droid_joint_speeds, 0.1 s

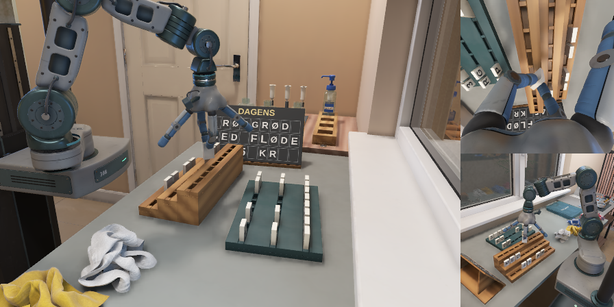R joints 59 -91 12 106 -7 58 -88, 450 77 159, 2 9 -100, -59 81 6, 6, tips 0 -12 158, 126 0 136, 0 12 159, -126 0 136. Torso joints 524. Base. Camera 718 -806 449, -21 92 -33, 97 23 1

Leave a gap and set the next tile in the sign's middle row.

[0.08, -0.24, -0.15, 0.40, -0.04, -0.34, -1.32, 1.00, 0.000, 0.000, 0.000, 0.000, 0.000, 0.000, 0.000, 0.000, 0.000, 0.000, 0.000, 0.000, 0.000, 0.000, 0.000, 0.00]
